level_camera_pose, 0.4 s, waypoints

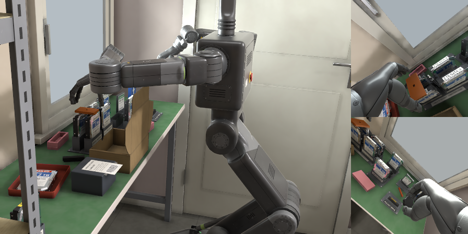R -27 460 1940, 0 100 0, -100 0 6, 26, tips 16 28 124, 21 68 125, 4 69 125, -13 64 122, -27 66 110. L -317 495 1539, 0 100 0, 97 0 -22, 96, tips 15 8 124, 21 -102 125, 4 -103 125, -13 -103 121, -28 -102 104. Base. Camera 1452, 2 33 94, 100 -5 0
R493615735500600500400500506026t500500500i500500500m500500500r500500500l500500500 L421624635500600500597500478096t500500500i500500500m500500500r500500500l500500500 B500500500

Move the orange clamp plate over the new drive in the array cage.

R493615735500600500400500505011t501519494i500489497m500494498r500501500 L419624632500600500597500478096t500500501m500499498l500500499
